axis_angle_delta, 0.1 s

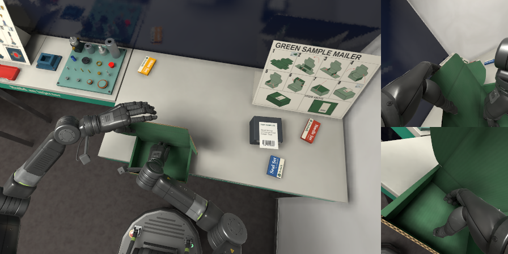R 474 34 820, -6 -1 -100, 99 11 -6, 83, tips 15 -2 124, 21 96 125, 4 95 125, -13 96 121, -27 97 106. L 547 71 1043, 31 -57 -76, -36 67 -65, 96, tips 15 12 123, 21 -106 124, 4 -107 125, -13 -107 122, -28 -104 102. Base. Camera 328 -133 1715, 33 6 -94, 18 -98 0

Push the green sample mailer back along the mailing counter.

right position: -0.4 -0.2 -1.2; rotation: -0.11 0.99 0.05 2.7; gripper: 8.6; thumb: 0.0 0.0 0.0; index: 0.0 0.0 0.0; middle: 0.0 0.7 0.2; ring: 0.0 0.0 0.0; little: -0.1 0.0 0.0
left position: -0.1 -0.1 -0.2; rotation: -0.14 -0.38 -0.92 6.5; thumb: 0.0 0.0 0.0; index: 0.0 0.1 0.1; middle: 0.0 0.0 0.0; ring: 0.0 0.0 0.0; little: 0.0 0.0 0.1
base: 0.0 0.0 0.0
